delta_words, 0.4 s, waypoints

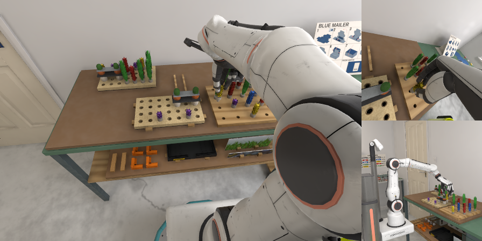R 172 456 582, 0 100 1, 68 -1 74, 17, tips 21 47 177, 34 85 178, 9 86 178, -14 58 84, -30 58 75. Base. Camera 629, 0 76 65, 100 0 0

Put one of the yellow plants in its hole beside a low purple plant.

R left 86 up 35 near 22 tipnear 1 ccw 8 close 15t501509498i499495499m500495498r499501497l500501497 B500500500
